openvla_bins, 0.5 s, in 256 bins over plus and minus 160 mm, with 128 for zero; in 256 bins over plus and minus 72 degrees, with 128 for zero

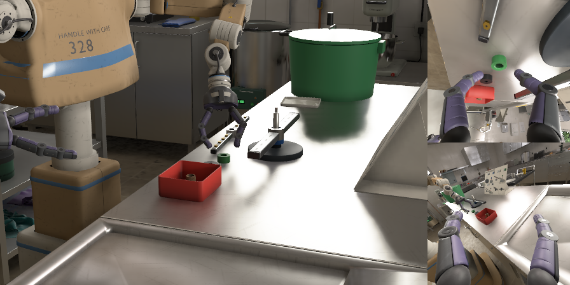R -287 -21 1329, 89 0 46, 37 57 -73, 126, tips 0 -74 146, 0 74 147. L 24 0 1864, 5 97 -24, 100 -3 9, 57, tips 0 37 146, 0 -36 146. Base. Camera 585, 0 -96 -29

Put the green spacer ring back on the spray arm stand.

128 128 128 128 128 128 255 128 128 128 128 128 128 130 155 129 128 128 128 76 128 119 128 128 136 128 128 128 128
